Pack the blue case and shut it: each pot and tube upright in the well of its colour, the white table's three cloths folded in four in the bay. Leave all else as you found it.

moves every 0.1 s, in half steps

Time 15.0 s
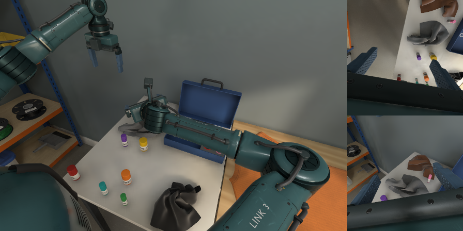C540 R481592380472542587592486536110e560563293 L440575412500600500594500465110e396550360

R527562517460544508500e471532537
R519554510461538504500e465534539
R511550504462530501500e460538539
R500548497462524498500e458534537
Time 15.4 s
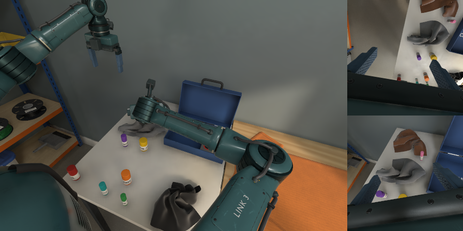C540 R484604382492566575599496513110e553571301 L440575412500600500594500465110e396550360

R494544489462518498500e462530532
R487538482463512499500e459532529
R485532479463508499500e461532525
R482528476466506500500e465526521
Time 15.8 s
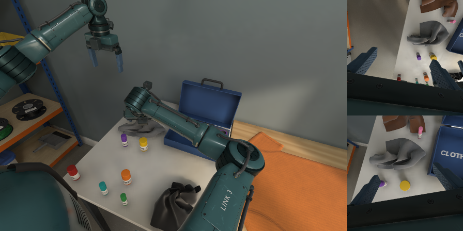C540 R482612378499584554600498506110e545577307 L440575412500600500594500465110e396550360

R482526476470502499500e470524517
R484518477474500500500e475520513
R486514480478500502500e479516509
R489510483483500501500e485510507
